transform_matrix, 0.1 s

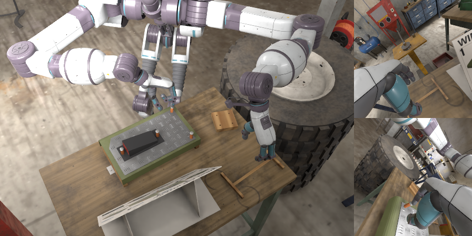R 518 143 131, 26 23 -94, -49 87 8, 16, tips 21 33 153, 22 85 155, 9 54 93. L 706 506 205, -13 -12 -98, -72 -67 17, 68, tips 22 -13 153, 33 -102 155, 9 -102 154. Base. Camera 1430 372 1255, -60 -12 -79, -19 98 0
right matrix: -0.836 -0.486 0.257 0.518 -0.434 0.870 0.234 0.143 -0.337 0.084 -0.938 0.131; gripper: 0.016; thumb: 0.021 0.033 0.153; index: 0.022 0.085 0.155; middle: 0.009 0.054 0.093
left matrix: 0.683 -0.719 -0.126 0.706 -0.730 -0.673 -0.118 0.506 0.000 0.173 -0.985 0.205; gripper: 0.068; thumb: 0.022 -0.013 0.153; index: 0.033 -0.102 0.155; middle: 0.009 -0.102 0.154
base: 0.000 0.000 0.000

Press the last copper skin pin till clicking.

right matrix: -0.836 -0.486 0.257 0.519 -0.435 0.870 0.231 0.142 -0.336 0.081 -0.938 0.117; index: 0.023 0.083 0.155; middle: 0.009 0.054 0.092
left matrix: 0.683 -0.719 -0.126 0.707 -0.730 -0.673 -0.118 0.506 0.000 0.173 -0.985 0.205; gripper: 0.069
